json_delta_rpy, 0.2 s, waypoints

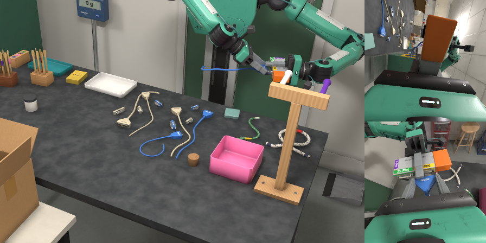R 527 240 244, -15 80 -58, 98 17 -1, 54. L 513 258 236, 17 -98 0, 0 0 100, 26. Camera 2146 279 1003, -82 -17 -54, -23 97 4

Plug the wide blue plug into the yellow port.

{"right": {"position": {"x": -0.7, "y": 2.1, "z": -0.1}, "rotation": {"roll": 0.1, "pitch": 0.0, "yaw": 0.0}, "grip": 0.40}, "left": {"position": {"x": -0.1, "y": -0.2, "z": 0.4}, "rotation": {"roll": 0.1, "pitch": 0.0, "yaw": 0.0}, "grip": 0.01}}
